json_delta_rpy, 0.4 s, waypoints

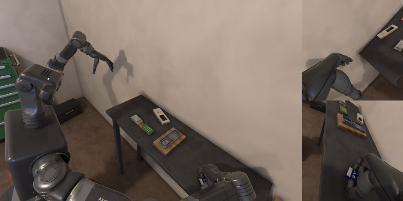R 565 -513 863, 0 0 -100, 49 87 0, 18, tips 17 24 106, 17 70 107, 6 44 74, -10 40 66, -21 39 59. L 472 283 1122, 0 0 -100, -99 17 0, 96, tips 15 12 123, 21 -106 124, 4 -106 125, -13 -107 122, -28 -104 102. Base. Camera 142 -584 1540, 54 61 -58, 78 -63 6

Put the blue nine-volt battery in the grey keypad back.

{"right": {"position": {"x": 0.3, "y": -0.4, "z": 0.6}, "rotation": {"roll": -0.1, "pitch": -0.1, "yaw": -0.2}, "grip": 0.14, "thumb": {"thumb_x": 0.6, "thumb_y": 3.0, "thumb_z": 0.1}, "index": {"index_x": 0.8, "index_y": -3.6, "index_z": 0.3}, "middle": {"middle_x": 0.0, "middle_y": 0.3, "middle_z": 0.5}, "ring": {"ring_x": 0.0, "ring_y": 0.2, "ring_z": 0.1}, "little": {"little_x": -0.4, "little_y": -0.7, "little_z": 0.8}}, "left": {"position": {"x": -0.3, "y": 0.2, "z": -0.8}}, "base": {"forward": -0.1, "left": -0.1, "turn_left": 0.0}}
